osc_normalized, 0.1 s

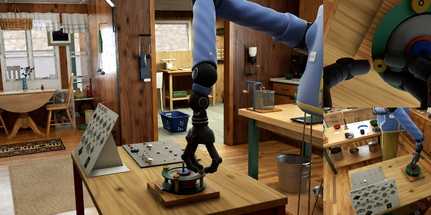R 696 149 936, -3 4 -100, 63 -77 -5, 19, tips 0 -22 159, 15 20 160, -15 20 160. Base. Camera 1013 1394 1396, -13 -98 -17, -99 14 -3

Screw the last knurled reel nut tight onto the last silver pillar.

[-0.005, -0.002, 0.000, -0.003, -0.001, 0.291, 0.84, 0.000, 0.000, 0.000, 0.000, 0.000, 0.000, 0.000, 0.000, 0.000, 0.000, 0.000, 0.000]
